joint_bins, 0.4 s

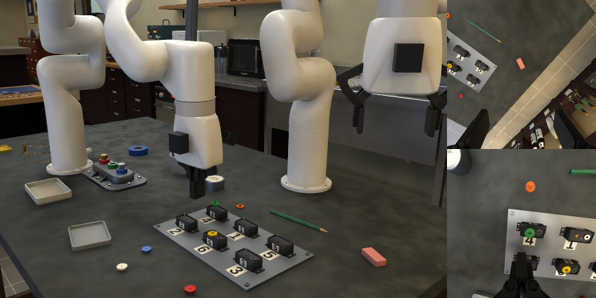R joints 40 22 21 116 -11 44 -80, 318 120 78, 0 0 -100, 53 85 0, 0. L joints -52 -15 31 127 8 66 155, 448 458 247, 0 0 -100, 0 100 0, 89. Camera 1095 346 390, -94 -21 -28, -21 98 -1

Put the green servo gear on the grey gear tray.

145 160 126 74 122 184 139 74 128 128 128 128 128 128 128 255
